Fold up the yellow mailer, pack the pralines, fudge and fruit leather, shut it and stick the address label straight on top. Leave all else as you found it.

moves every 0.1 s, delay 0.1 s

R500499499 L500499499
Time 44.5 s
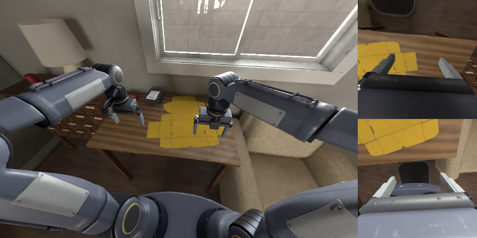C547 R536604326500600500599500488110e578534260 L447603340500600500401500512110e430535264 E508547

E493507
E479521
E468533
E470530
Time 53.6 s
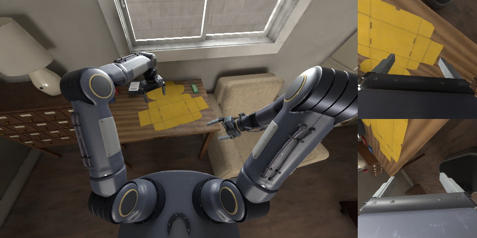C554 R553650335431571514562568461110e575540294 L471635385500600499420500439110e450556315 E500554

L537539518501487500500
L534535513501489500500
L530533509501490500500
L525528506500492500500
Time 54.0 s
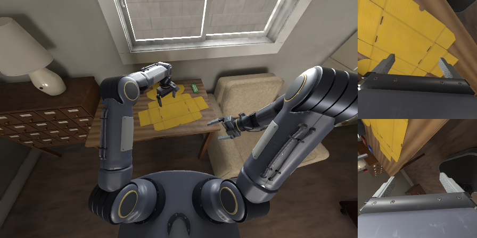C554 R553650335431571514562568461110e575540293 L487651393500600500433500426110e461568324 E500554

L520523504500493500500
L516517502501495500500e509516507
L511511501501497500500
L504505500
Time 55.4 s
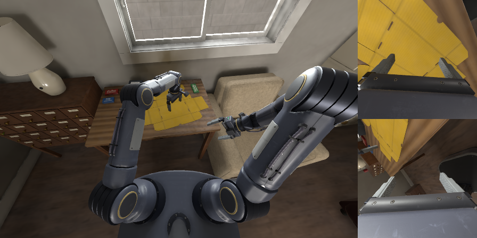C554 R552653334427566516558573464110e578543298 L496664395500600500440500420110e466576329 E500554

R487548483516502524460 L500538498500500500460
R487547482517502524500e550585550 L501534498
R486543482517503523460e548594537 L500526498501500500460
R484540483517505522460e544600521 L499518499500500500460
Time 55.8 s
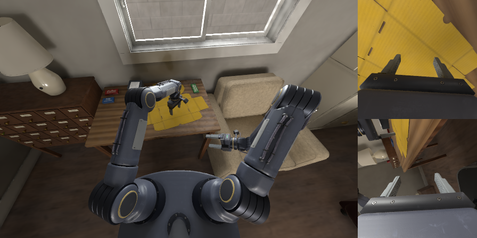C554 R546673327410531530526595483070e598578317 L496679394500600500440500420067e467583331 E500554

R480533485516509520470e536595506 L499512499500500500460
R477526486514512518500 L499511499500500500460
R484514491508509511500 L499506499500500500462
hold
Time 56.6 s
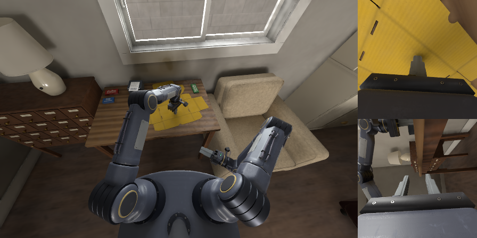C554 R539685322412500547500600500040e610613317 L496684394500600500440499420000e468587332 E500554

hold
L499501499
L499503499
L499505499
L500505497
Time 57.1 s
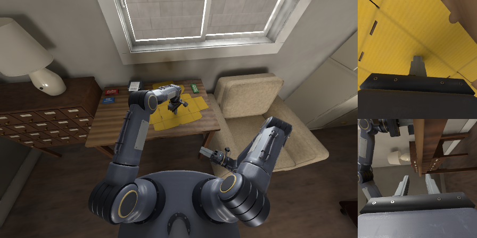C554 R539685322412500547500600500040e610613317 L496684394500600500440500420000e468587332 E500554

L502506484
L505505468
L507505457
L506505456
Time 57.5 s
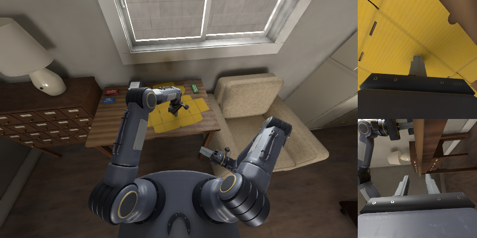C554 R539685322411500547500600500040e610613317 L498684385500600501440501420000e468579329 E500554

L506506457499500500500
L505506457
L505506456
L506507456
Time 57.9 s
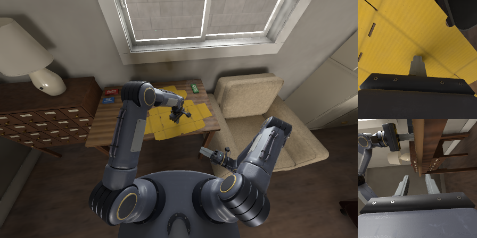C554 R539685322411500547500600500040e610613317 L501684369500600501440501420000e470569324 E500554

L506506457
L505505458
L502505472
L500505486
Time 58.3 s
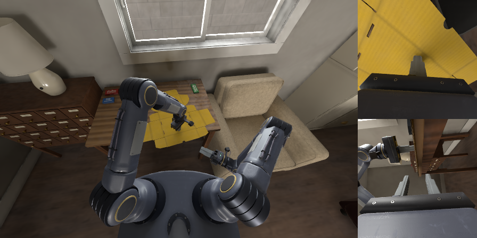C554 R539685322411500547500600500040e610613318 L504684356500600501440501420000e473563319 E500554

hold
hold
R498499513500498500500 L492484497499499499500
R497499526500497500500 L485465499499496497500
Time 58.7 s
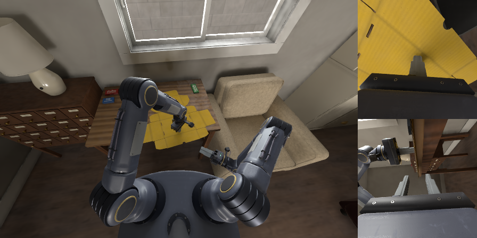C554 R538685324411500546500600500040e609612318 L503682354500600500441500419000e471561318 E500554

R495498532500496500500 L475459508499487491500
R495499531500497500500 L466467513499479485500
R492499526500498500500 L461475516499475481500
R489499519500499500500e486498510 L460478516499472479500
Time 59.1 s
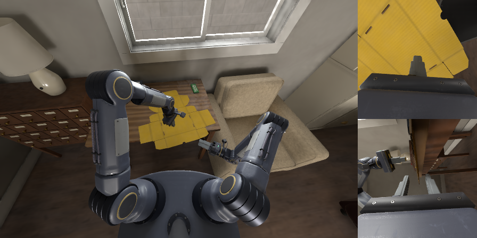C554 R536685337409500541500600500040e604608322 L490668359520598502465509407000e450553313 E500554

R485499512e487501509 L461480516499472479500
R484500508 L459481517499472479500
R484500506 L461481517499472479500
R485499506 L463481516499473481500
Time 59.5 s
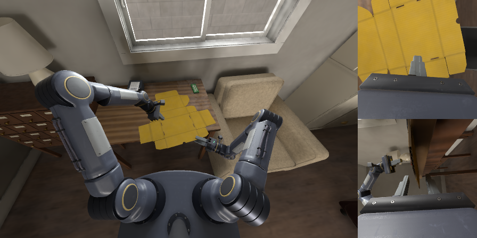C554 R530685342409500541500600500040e600609325 L473659367546587515511512401000e425553305 E500554

R490499503 L477488509499484488500
R497500501
L500500499
hold
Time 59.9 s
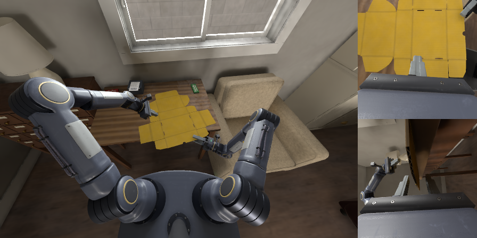C554 R527685343409500541500600500040e599609326 L467656369553582522526509404000e418554302 E500554

R500499499500500500460
hold
hold
hold
hold
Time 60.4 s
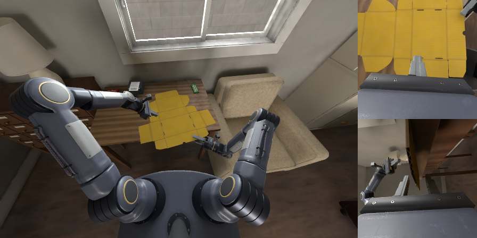C554 R527685343409500541500600500026e599609326 L467656369552582522526509404000e418554302 E500554

hold
hold
hold
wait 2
R497500491500503500500 L489496509492490492540
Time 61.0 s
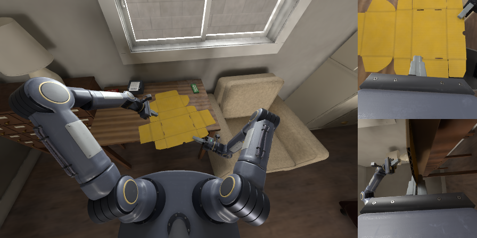C554 R527685343409500541500600500003e599609326 L467656369552582522526509404000e418554302 E500554

R494500482500506500500 L477492519483481484540
R492499478500508500500 L470491524479477481540e483522510
R492499479500507500500 L471490523479478481540
R494499481500507500500 L472490522479478481540
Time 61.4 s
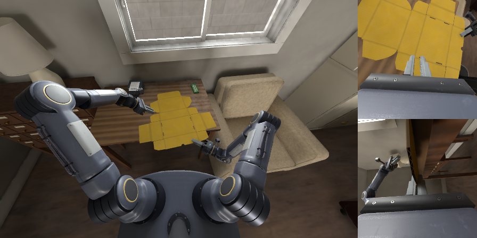C554 R525684336413500550500600500003e603614324 L458653377565574518549478415028e412562306 E500554

R495499483500506502500 L473490522480478482529
R497497489499503506500 L472491522480477482500
R499495496499501510500 L472491523479477481500
R501495499499500511500 L476494524479478481500
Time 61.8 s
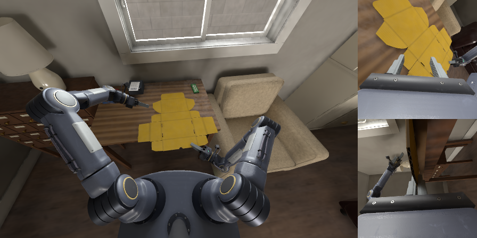C554 R523684330417496555495600499003e605620321 L445650387577560521561441447064e407572310 E500554

R501495499498500512500 L482498525479479481500
R501495499498500512500 L497506527480481480500
R501495500498500512500 L511516530480483480500
R501495500498500512500 L524523530483487482500
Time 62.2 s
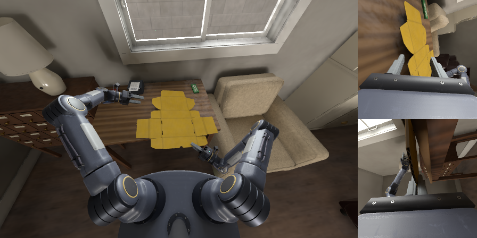C554 R524682330418483555478598497003e606626320 L440651399585544529549414487064e407587317 E500554

R502495499498500511500e499512498 L529525526486490485500
R501497499498500507500e498507500 L520516515492494491500
L508505505
R500499499
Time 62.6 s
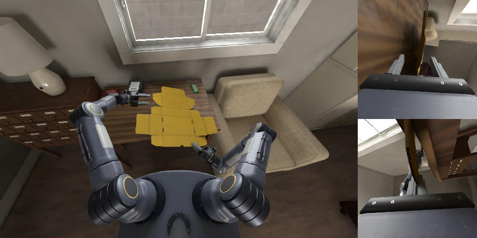C554 R524680330421475556467594495003e605628319 L449659408589533533532406508064e410598322 E500554

L501499498500500500500
hold
L502500499
L512503502501502500500
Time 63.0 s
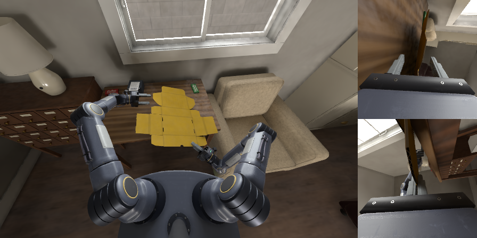C554 R524680330421475556467594495003e606628319 L449659408588533533532406508064e410598323 E500554

L523506505500504500500
L528507506500505500500
L528507506500505500500
L527507506500504500500
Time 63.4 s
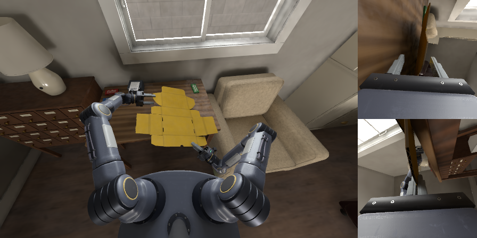C554 R524680330421475556467594495003e605628319 L460662411591532527532405506064e416604327 E500554

L526507505500504500500
L516504503
L505501500
L500499499
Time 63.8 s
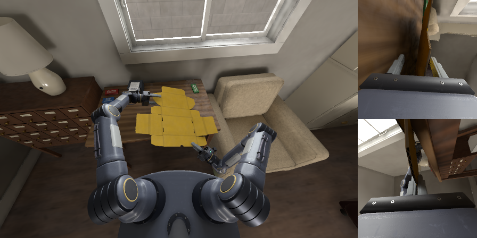C554 R524680330421475556467594495003e605628319 L467664413592532524532405505064e421608330 E500554

hold
hold
hold
L501499499
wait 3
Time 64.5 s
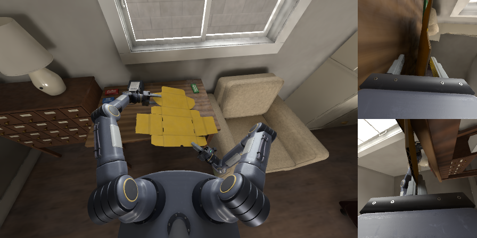C554 R524680330421475556467594495003e605628319 L467664413591532524532405505064e421608330 E500554

L500499499500500500460
L500499499500500500460
L500499499500500500460
L501499499501500500460
L501499499501500500460
L500498499500500500470
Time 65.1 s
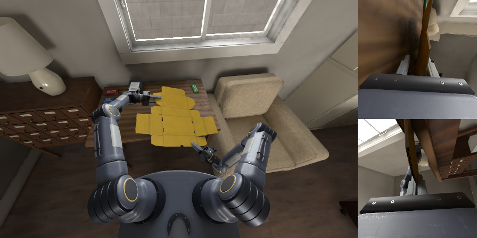C554 R524680330421475556467594495003e605628319 L467664413591532524532405504024e421608330 E500554

hold
hold
hold
hold
hold
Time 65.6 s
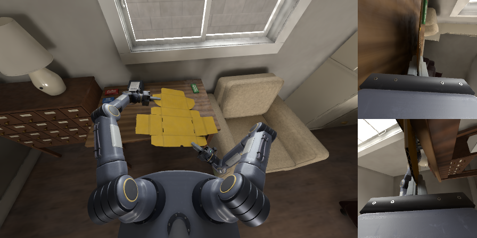C554 R524680330420476556468595495003e605628319 L467664413592532524532405505002e421608330 E500554

hold
R500500499500501499500 L502495498507503501500
R499502499501501496500 L503491497515505502500
R499504499501500492500 L502491494521505501500
R499505499501500488500 L500493490525504499500
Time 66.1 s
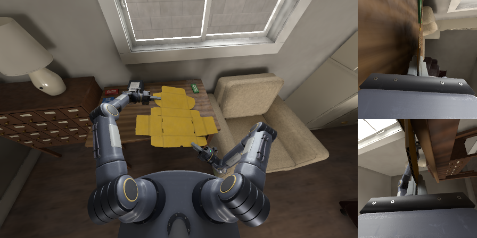C554 R524681330419481555475597497003e605626320 L468662412592529526534407485002e419605329 E500554

R498505500501500486500 L497495485528503496500
R498505500502501485500 L496494481531503494500
R498504501502501487500 L496492475533504492500
R499503501502501490500 L499487470533505492500
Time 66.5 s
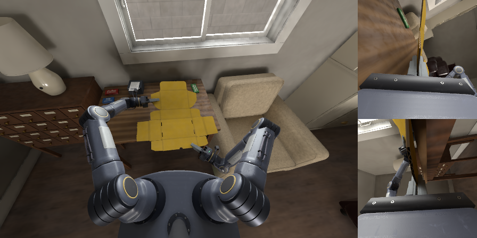C554 R524684329416497555495600499003e605619321 L466659405594509532527421444002e408607323 E500554

L503481464534508494500
L506477460535510497500
L507479458535513499500
R498499502500501500500 L508483456535516499500
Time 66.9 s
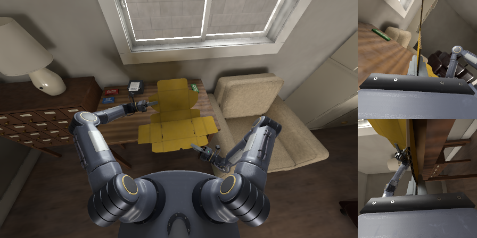C554 R524684330416500555500600500003e605617322 L467650391598491520514460410002e400607317 E500554

L508489455534516501500
L507494454534514503500
L507501453533512504500e489492489
L507507453532511505500
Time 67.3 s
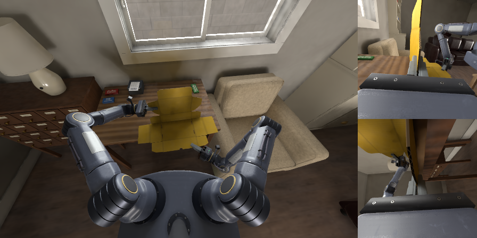C554 R524684330416500555500600500003e605617322 L470646373600492496497509400002e397604314 E500554

L506513456530510506500
L505518460527509507500
L504522466525508506500
L503524470523506506500
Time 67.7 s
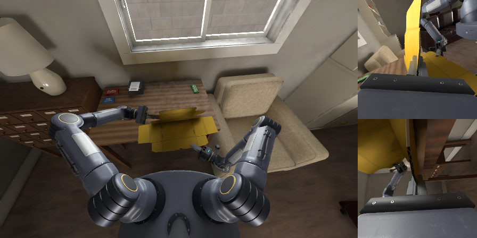C554 R523684331417500555500600500003e604618323 L473650356599506484483548414002e392598309 E500554

L502523476520504506500
L501521480516503505500
L500516487511502503500
L499512493506502502500
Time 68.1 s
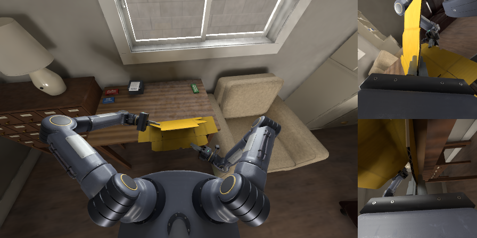C554 R523684331417500556500600500003e605618322 L474657348597516484477567430002e389597305 E500554

hold
L498506498
hold
hold
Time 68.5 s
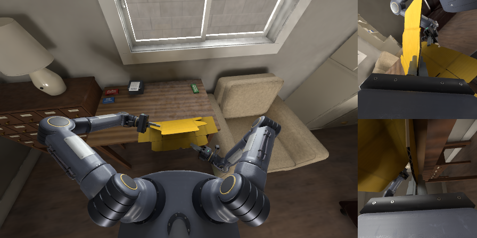C554 R523684331417500556500600500003e605618322 L474658347597517484477569432002e389597304 E500554

L498503501496501501500
L497497508487501499500
L496489518476500497500
L494483531465498495500
